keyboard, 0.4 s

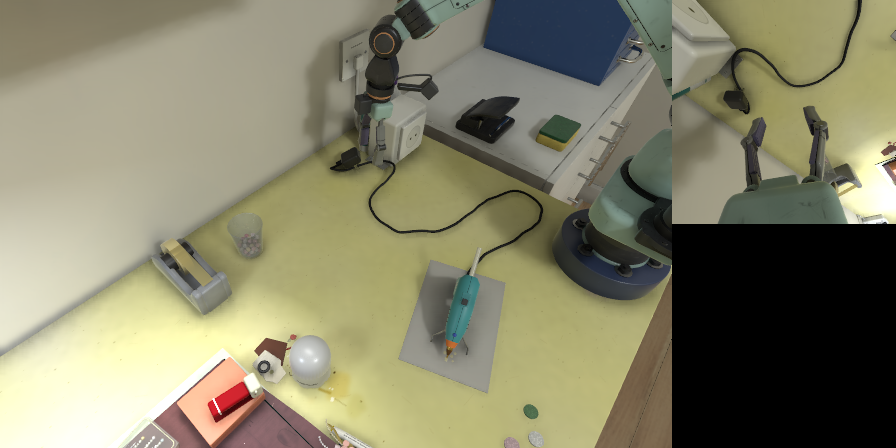R 64 455 605, -6 100 1, 37 3 -93, 50. Camera 579, 0 74 67, 100 0 0

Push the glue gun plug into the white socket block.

> a16 f29 w63 k1 e9 j4
